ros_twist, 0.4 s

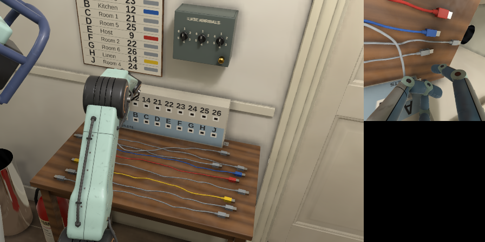R 576 218 64, 18 42 -89, 36 81 46, 34, tips 0 26 111, 21 13 147, -21 13 147. Base. Camera -409 -289 843, 80 17 -57, 24 -97 6

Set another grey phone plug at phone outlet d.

twist: {linear: {x: -0.002, y: 0.015, z: -0.021}, angular: {x: -0.01, y: 0.00, z: 0.13}}
gripper: {position: 0.034}
thumb: {thumb_x: 0.000, thumb_y: 0.000, thumb_z: 0.000}
index: {index_x: 0.000, index_y: 0.000, index_z: 0.000}
middle: {middle_x: 0.000, middle_y: 0.000, middle_z: 0.000}
cmd_vel: {linear: {x: 0.000, y: 0.000}, angular: {z: 0.000}}
